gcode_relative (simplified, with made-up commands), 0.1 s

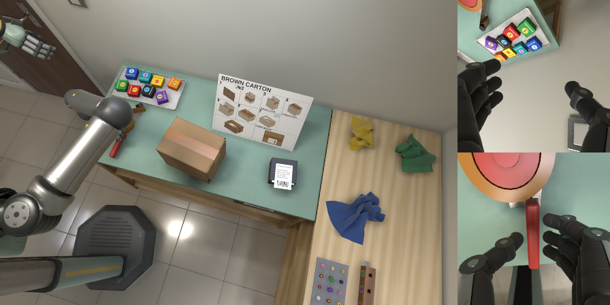R 494 -216 90, 2 -4 -100, -20 -98 4, 23, tips 0 -22 145, 23 20 146, 0 19 146, -23 18 147. L 767 13 357, 24 -49 -84, 77 62 -14, 79, tips 0 49 145, 23 -48 147, 0 -48 147, -23 -48 147. Base. Camera 4 -773 1224, 35 1 -94, 3 -100 0

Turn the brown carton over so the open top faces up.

T1 G91 G1 X0.2 Y-1.0 Z15.7 A0.7 B-0.2 C-1.0 S44.2
T1 M100 (thumb) 0.0 -4.4 0.1
T1 M100 (index) 0.0 3.6 -0.8
T1 M100 (middle) 0.0 3.8 -0.8
T1 M100 (ring) 0.0 3.7 -1.0
T2 G91 G1 X0.0 Y0.0 Z0.0 A0.0 B0.0 C0.0 S80.1
